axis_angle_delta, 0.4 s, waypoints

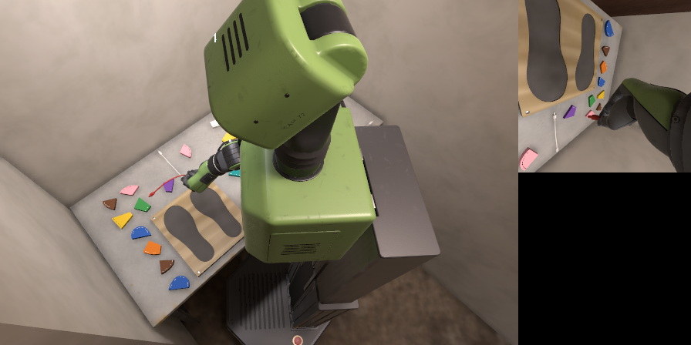R 312 -296 176, 61 -57 -54, 48 82 -32, 0, tips 15 39 125, 17 54 126, 7 44 68, -10 42 59. Base. Camera 118 226 1105, -3 -49 -87, -100 5 1

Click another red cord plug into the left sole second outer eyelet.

position: 0.1 0.0 0.0; rotation: 0.61 -0.11 -0.78 0.3; thumb: 0.0 0.8 -0.3; index: 0.1 -0.7 -0.2; middle: 0.0 0.0 -0.1; ring: 0.0 -0.1 0.1
